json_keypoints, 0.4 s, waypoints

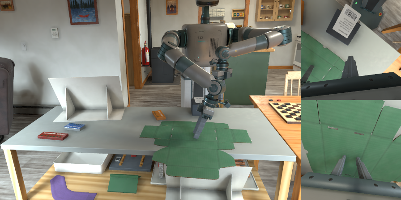R 717 -254 838, -8 -33 -94, 97 -24 0, 43. L 508 -49 948, 0 0 -100, -50 87 0, 0. Base. Camera 1792 -594 1401, -94 10 -32, 12 99 -4
{"right": {"points": [726.9, -214.3, 951.1, 686.6, -246.5, 838.3, 747.4, -261.8, 838.4]}, "left": {"points": [508.2, -48.3, 1068.1, 503.4, -40.2, 948.0, 513.4, -57.5, 948.1]}, "base": [0.0, 0.0, 0.000]}

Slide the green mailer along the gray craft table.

{"right": {"points": [724.5, -160.8, 948.2, 684.4, -192.3, 835.1, 745.4, -207.4, 835.2]}, "left": {"points": [508.7, -48.0, 1067.9, 503.8, -39.9, 947.9, 513.8, -57.2, 948.0]}}
